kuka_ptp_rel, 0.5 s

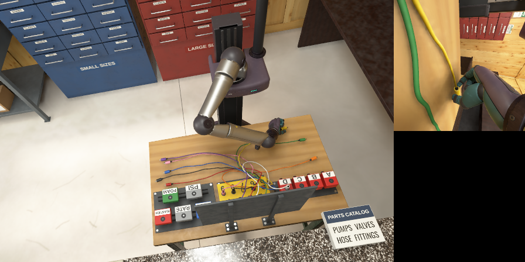R joints 33 104 54 103 137 -52 11, 257 246 13, -10 76 -64, -99 -13 0, 11, tips 15 28 125, 15 66 126, 7 43 74, -10 40 66, -21 39 59. Torso joints 856. Base. Camera 1012 -174 1408, -51 -4 -86, 12 99 -12

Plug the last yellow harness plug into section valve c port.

GRIP(1.7)
SET_thumb({thumb_x -0.7, thumb_y 7.0, thumb_z -0.1})
SET_index({index_x 1.1, index_y -7.0, index_z 0.1})
